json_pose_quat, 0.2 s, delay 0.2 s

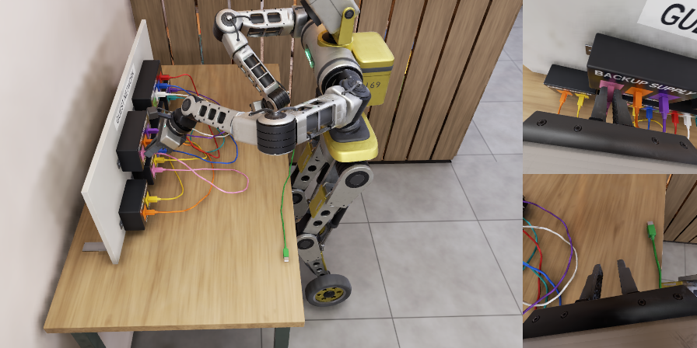R 246 -128 62, 20 -68 -71, -96 -27 0, 27. L 603 177 187, 71 -7 -70, -10 -99 0, 11. Base. Camera 403 1137 1039, -9 -69 -72, -99 13 0
{"right": {"position": [0.246, -0.128, 0.062], "rotation": [0.229, 0.737, -0.557, 0.307], "gripper": 0.027}, "left": {"position": [0.603, 0.177, 0.187], "rotation": [0.020, 0.922, -0.046, 0.385], "gripper": 0.011}, "base": [0.000, 0.000, 0.000]}

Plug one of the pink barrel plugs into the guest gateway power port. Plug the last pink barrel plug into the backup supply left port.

{"right": {"position": [0.244, -0.132, 0.062], "rotation": [0.234, 0.733, -0.563, 0.301]}, "left": {"position": [0.604, 0.177, 0.187], "rotation": [0.020, 0.921, -0.046, 0.387], "gripper": 0.000}}
